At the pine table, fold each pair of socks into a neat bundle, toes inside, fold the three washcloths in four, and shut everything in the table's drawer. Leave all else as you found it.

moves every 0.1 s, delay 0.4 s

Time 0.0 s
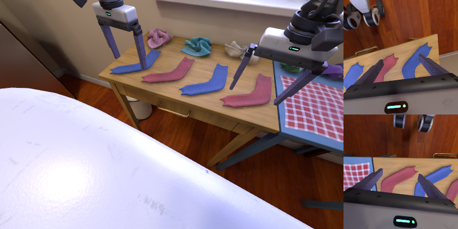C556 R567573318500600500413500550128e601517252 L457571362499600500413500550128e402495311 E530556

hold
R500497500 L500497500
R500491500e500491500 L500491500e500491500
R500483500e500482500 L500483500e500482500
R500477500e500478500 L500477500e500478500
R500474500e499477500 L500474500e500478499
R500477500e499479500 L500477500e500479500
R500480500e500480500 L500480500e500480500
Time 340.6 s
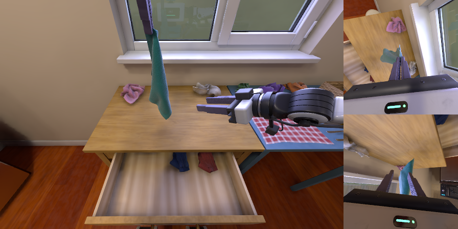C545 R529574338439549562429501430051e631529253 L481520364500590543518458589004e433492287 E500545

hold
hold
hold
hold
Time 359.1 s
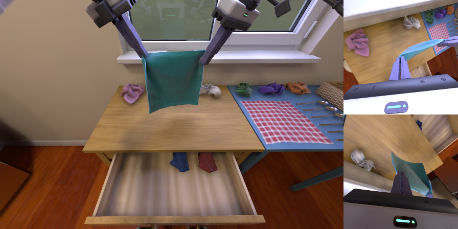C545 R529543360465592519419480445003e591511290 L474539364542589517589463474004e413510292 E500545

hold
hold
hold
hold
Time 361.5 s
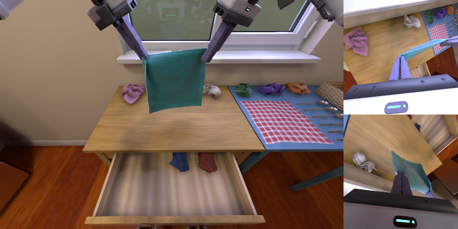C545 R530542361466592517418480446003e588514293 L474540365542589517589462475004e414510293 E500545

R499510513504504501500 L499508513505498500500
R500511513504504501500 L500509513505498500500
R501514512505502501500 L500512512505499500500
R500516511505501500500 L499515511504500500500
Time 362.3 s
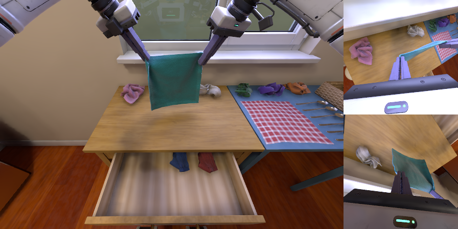C545 R530550373466589531414484451003e589520294 L474547377542586529590465473004e413515294 E500545

R501508479499500500500 L499508479498500500500
R501508475497500500500 L500509474497500500500
R500507474497500500500 L500508474497500500500
R500506476497500500500 L500507476497500500500
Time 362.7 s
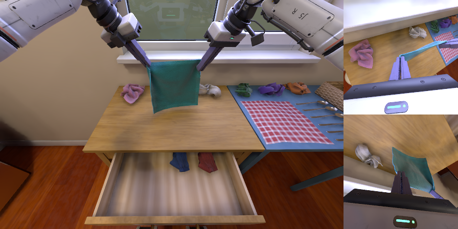C545 R529556374466588535414486451003e592524293 L474554378543584533590466471004e408519293 E500545

R500506476496500500500 L500507476496500500500
R500506476496500500500 L500506476496500500500
R500506476496500500500 L499506477496500500500
R500506477496500500500 L500507477496500500500e490499493
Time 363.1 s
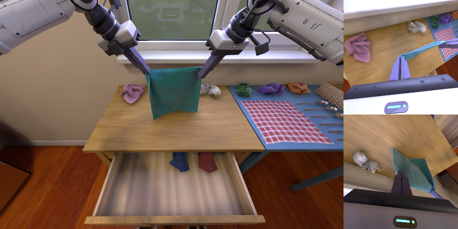C545 R529560364466588533414485451003e599526289 L473557368542585531590465473004e401520290 E500545

R500507478497500500500 L500508478496500500500
R500508479497500500500 L500509479497500500500
R501510480496500501500 L500511480497500500500
R500512480496500501500 L499513481496500500500
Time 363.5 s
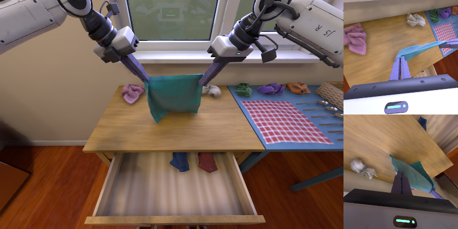C545 R529562354466590528414483452003e604527287 L473560358542586527590464474004e395521287 E500545

R500513481497500500500 L500514481496500500500
R500513482497500500500 L500513482496500500500
R500513483496500500500 L500513482497500500500
R500514483496500500500 L499514483497500500500
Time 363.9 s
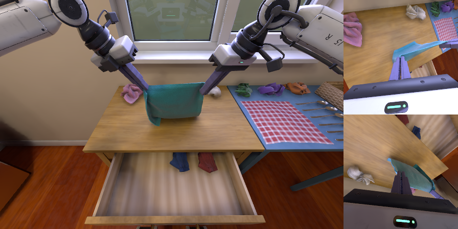C545 R529566344466591524414480453003e608529284 L473564348542588523590463476004e391522284 E500545

R500513484497500500500 L499513484497500500500e494503495
R501512485497500500500 L500512485496500500500e494502495
R501511485497500500500 L500511486497500500500e496501496
R500511486497500500500 L500512486497500500500
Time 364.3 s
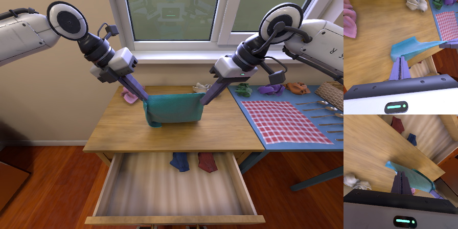C545 R529572336466592520414478454003e611532281 L473570340542589519590462478004e387525282 E500545

R500511487497500500500 L500511487497500500500
R500510488497500500500 L499511488497500500500
R500510489 L499510489
R500509490498501500500 L500510490498500500500
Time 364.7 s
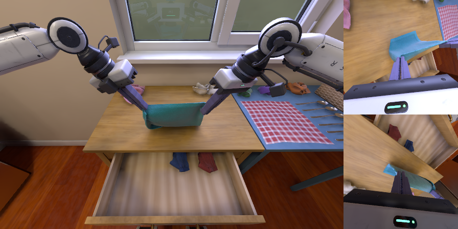C545 R529578329466593516414476455003e614534279 L473576333542589515590461479004e385526280 E500545

R500508491498501500500 L500509491497500500500
R500507492498500500500 L500507492
R500504495 L500504495
hold
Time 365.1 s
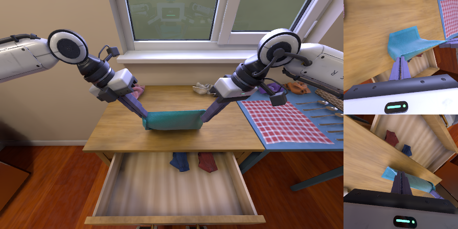C545 R529582324466593512414475456003e615536278 L473580328542590512590460481004e383528278 E500545

hold
hold
hold
hold
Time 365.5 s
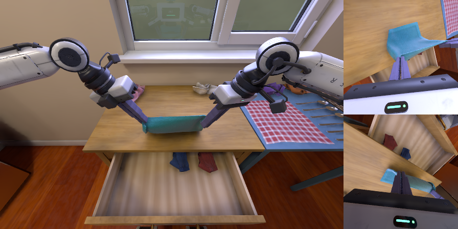C545 R529585320466594510414474456003e616537277 L473583325542590510590460481004e382529277 E500545

hold
R500499502 L499499502501500500500
R500497503501500500500 L499497503502501500500
R500495505502500500500 L499495505504502501500
R500494507502500501500 L499494506506503501500
R499493510503500501500 L499493508507503501500
R499492511504500500500 L498491510509504502500
R499490513504501500500 L498489512510505502500
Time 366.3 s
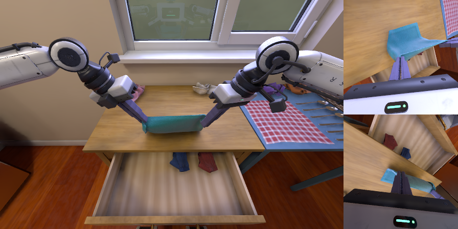C545 R529584321466594511414474456003e616537277 L473583325543590510589460480004e382529277 E500545

R499488515504501500500 L498488513511505502500
R498488516505500500500 L498487514512506502500
R497487517505500500500 L497486515513507502500
R497486518506500500500 L497485517514507503500e497494496
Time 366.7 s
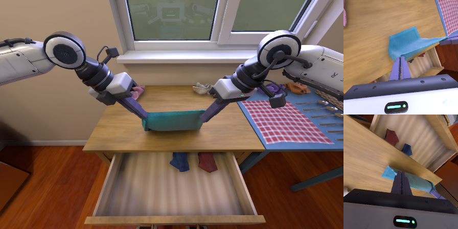C545 R529581325466593515414476455003e615536278 L473579329541589518589465471004e382528277 E500545

R497485519506500500500 L497485518514507503500
R497484519506500501500 L497484518515507503500
R497485521506501501500 L496483519515507502500
R496484521505501500500 L497483519512506502500
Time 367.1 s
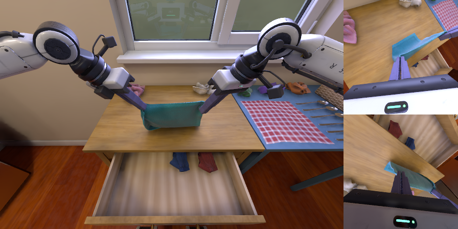C545 R528576332466592521414479454003e613534280 L472574335541586530587474458004e381527276 E500545

R496484520504500500500 L496484520509504502500
R496484520 L496483520
R496484520 L496483518
R495484519 L495484518
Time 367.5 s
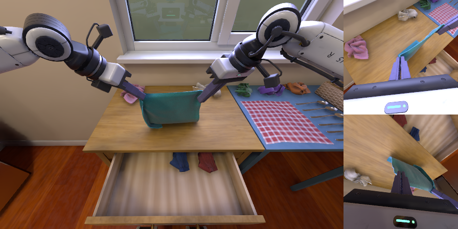C545 R527570341465589529414482452003e610532282 L470567343542579544582488444004e380526274 E500545

R494485519 L494485519501500500500
R494486518 L494485519
R495486518 L494486518e507492505
R496487517 L495487517
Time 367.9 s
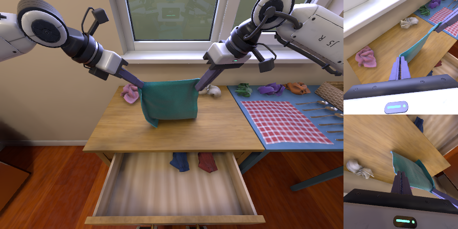C545 R525563350465588532414484451003e605529286 L469560352542576549580494441004e381525276 E500545

R495487516 L495488516
R495488514 L495489515
R496490513 L495490513
R497492511 L496492511
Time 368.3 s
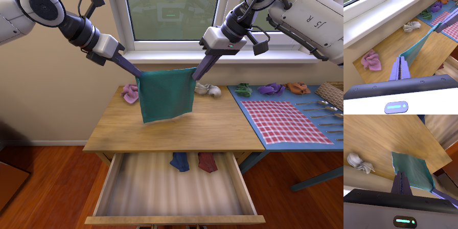C545 R522556358465588532414484451003e598525290 L466553360543576549580494440004e384522278 E500545

R497493509 L497493510
R498495506 L498494507
R499496504 L499496505
R499498503 L499498503
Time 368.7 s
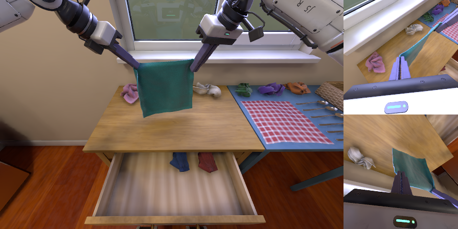C545 R520551364465588532414484451003e591522293 L464548366543576549580494440004e388521281 E500545

hold
hold
hold
hold
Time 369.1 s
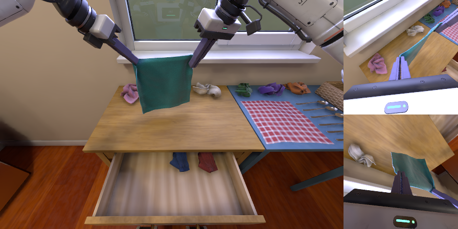C545 R519548367465588532414484451003e588520294 L463545370542576549580494440004e390520282 E500545

hold
hold
hold
hold
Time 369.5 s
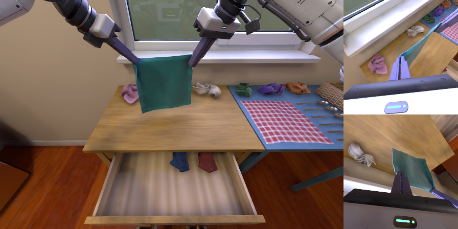C545 R519548368465588532414484451003e587520295 L463545370542576549580494440004e390520282 E500545

hold
hold
hold
hold
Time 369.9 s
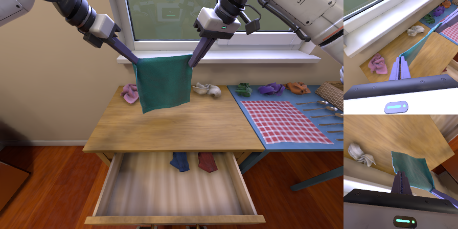C545 R519548368465588532414484451003e587520295 L463545370542576549580494440004e390520282 E500545

hold
hold
hold
hold
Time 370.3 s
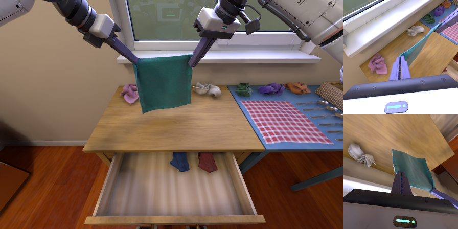C545 R519548368465588532414484451003e587520295 L463545370542576549580494441004e390520282 E500545

hold
R501505500 L500506500
R501511499 L500511500500501501500
R500514499 L500514501
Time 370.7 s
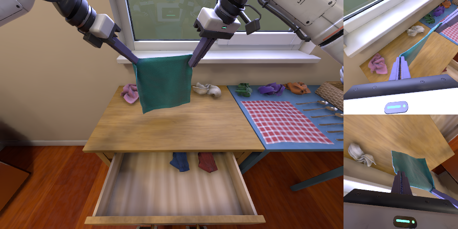C545 R519548368465588532414484451003e587520295 L463545370542576549580494441004e390520282 E500545

R500515500500500499500 L500515501
R500514500 L500514501
R501513498 L500513500
R503511496 L502511497e496502497
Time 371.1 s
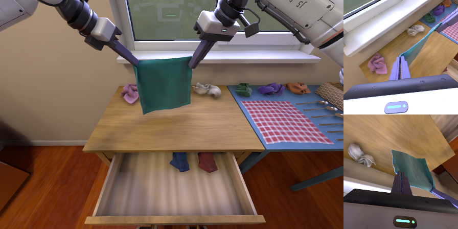C545 R519551368466588532414484451003e588522294 L463548370542576549580494440004e389521282 E500545

R505509493 L505510493e496499496
R509508488 L509508488e496500496
R513508484 L512507484
R514506482 L513507482
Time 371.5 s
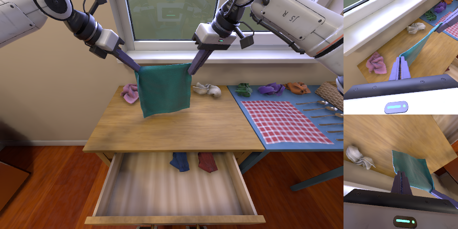C545 R519557367466588532414485451003e590525294 L463554370542576549580494440004e389524282 E500545

R513506482 L513507481
R512506481 L512506481
R511505480 L511506480
R510505480 L510505479
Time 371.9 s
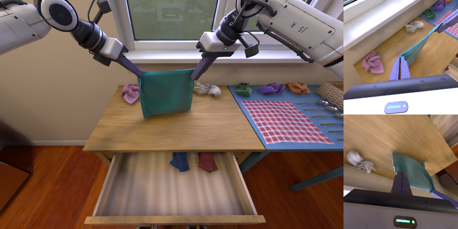C545 R523561362466588533414485451003e597527291 L467558366542576549580494440004e387524281 E500545

R509505480 L508505479
R507506480 L506506480
R505508480e513502489 L504508480
R503510480e511501490 L503510480
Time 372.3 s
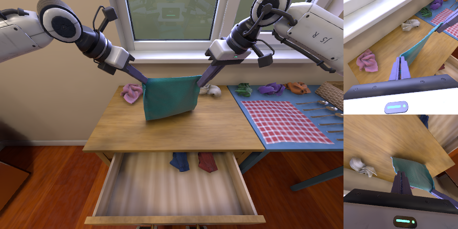C545 R528563354466588533414485451003e605530286 L472560357542576549580494440004e385524279 E500545

R502511481e511504490 L501511481
R501513481e511506490 L501513481
R501513482e510504490 L501514482
R501513482 L501514482
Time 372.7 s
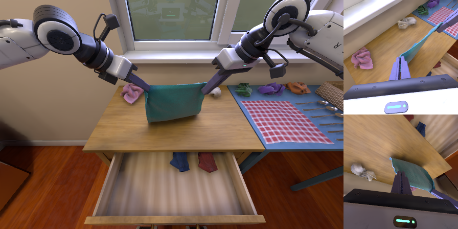C545 R531566345466588533414485451003e611531281 L475563348542576549580495440004e383525277 E500545

R501512483 L501513482
R500512483 L500512483
R500512484 L499512484
R500512485 L499512485
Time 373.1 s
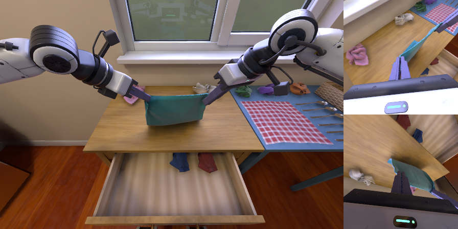C545 R532572337466588533414485451003e616534277 L476569340542576549580495440004e380527275 E500545

R499511485 L499511486
R499510486 L499511486
R499510487 L499510487e494501494
R499509488 L499509488
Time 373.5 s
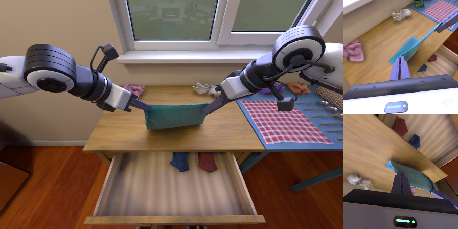C545 R532577329466588533414485451003e619535273 L476574332542576549580495440004e378529272 E500545

R500508490 L499508489
R499508490 L499508490
R499507492 L499507492
R500504496 L499504495
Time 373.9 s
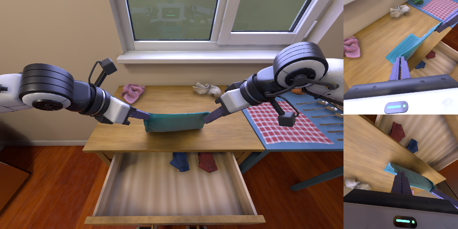C545 R531582323466588532414485451003e621537270 L475579326542576549580495440004e376531270 E500545

R500501498
hold
hold
hold
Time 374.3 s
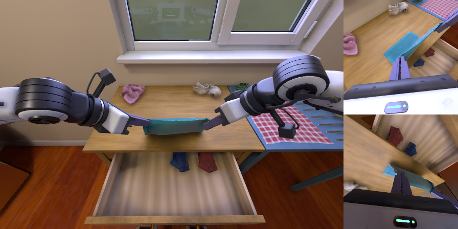C545 R531586319466588532414485451003e623538269 L475583322542576549580495440004e375532268 E500545

R499500505499500500500 L499501503498499500500
R498501509498500500500 L498503506495497500500
R498502512497500500500 L498504508493496499500
R498502513497500501500 L498505509493496499500
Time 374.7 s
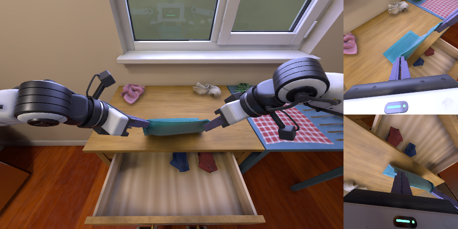C545 R531586318466588532414485451003e623539268 L475583321542576549580495440004e374532268 E500545

R498502514496500501500 L498506510492495499500
R498503516496500500500 L498507511491494499500
R499505517496500500500 L498507513490494499500
R500506517496499501500 L499508514490494499500
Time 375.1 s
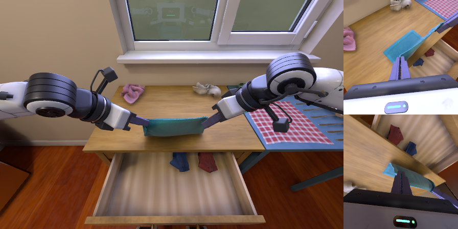C545 R530586322466589529414483452003e621539271 L474584324541580545582489445004e375532269 E500545

R500507517496499501500 L499509516489493499500
R500509518496500500500 L499511518489493499500
R500512518495500500500 L500512519489493499500
R500513518495500501500 L500512519489493499500
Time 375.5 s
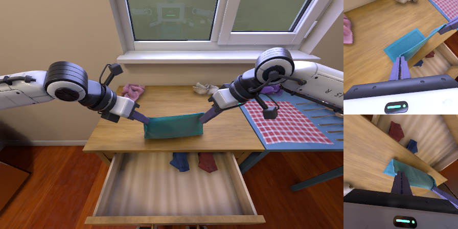C545 R530588329465591523415479452003e617540275 L474587329539585536586480454004e379532273 E500545

R501514518496500501500 L500513518490493499500e514501513
R501514518496500500500 L500513518490493499500
R500514517496500500500 L500513518490493499500
R500514516496500501500 L499514517490494499500
